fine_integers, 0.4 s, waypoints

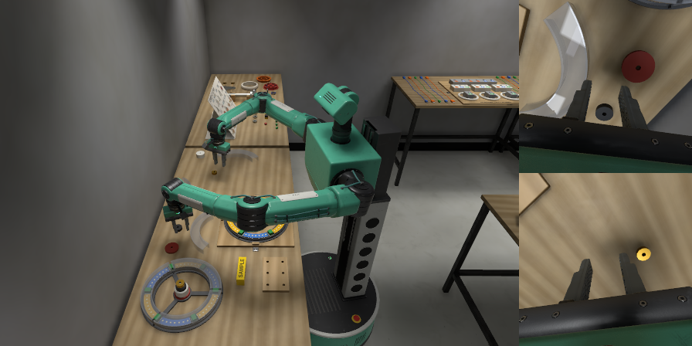R 539 -340 126, 0 0 -100, 82 -57 0, 37. L 732 65 85, -1 0 -100, 99 16 -1, 37. Base. Camera 577 1145 1104, -13 -80 -58, -99 17 -1
53918,-33994,12550,-27856,-14523,-26,3676,73226,6508,8518,-20367,-23840,68,3676,0,0,0

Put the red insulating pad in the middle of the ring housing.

53928,-33991,12537,-27859,-14523,-17,3676,78484,9122,5979,-19744,-24470,50,3676,0,12,4
